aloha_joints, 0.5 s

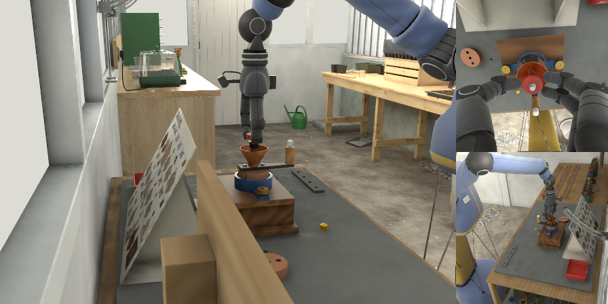R joints 130 20 -129 100 -61 32 -88, 784 -90 223, 0 0 -100, -29 -96 0, 36, tips 0 -30 159, 15 28 161, -15 28 160. Torso joints 592. Base. Camera 1203 888 487, -33 -91 -27, -94 34 -1
[2.266, 0.350, -2.248, 1.747, -1.060, 0.561, -1.530, 0.24, 0.000, -0.030, 0.159, 0.015, 0.028, 0.161, -0.015, 0.028, 0.160, 0.592, 0.000, 0.000, 0.000]

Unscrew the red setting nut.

[2.187, 0.391, -2.122, 1.725, -1.199, 0.507, -0.569, 0.23, 0.000, -0.030, 0.159, 0.015, 0.029, 0.160, -0.015, 0.028, 0.160, 0.593, 0.000, 0.000, 0.000]
